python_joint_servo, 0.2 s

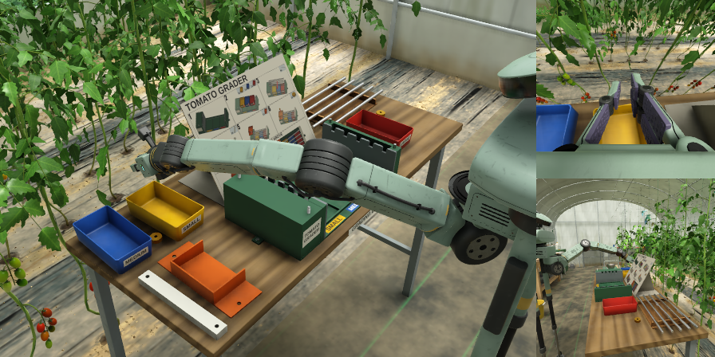R joints -47 122 135 64 1 21 40, 1008 238 129, 81 -15 -56, -13 -99 7, 16. Torso joints 606. Base. Camera -1 948 957, 51 -62 -59, -77 -63 0
arm.servo_j([-0.824, 2.122, 2.361, 1.111, 0.013, 0.375, 0.705])
arm.gripper.move(0.016)
torso.move(0.606)
base.move(0.000, 0.000, 0.000)

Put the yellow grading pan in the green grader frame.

arm.servo_j([-0.872, 2.168, 2.292, 1.214, 0.338, 0.382, 0.397])
